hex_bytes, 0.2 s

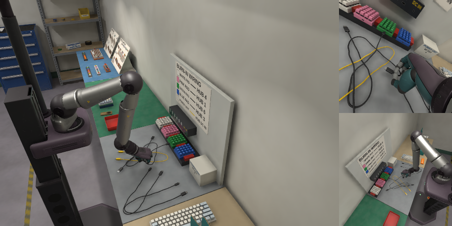R -159 985 1027, -4 99 15, 96 -1 28, 0, tips 17 38 107, 19 52 109, 6 45 62, -11 43 55, -22 42 50. Base. Camera 1838, -1 54 84, 100 2 0

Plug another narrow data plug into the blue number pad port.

80D83D8057A17D8A87FFF80782D7E08067D97DA800800800800800800800800800800800800
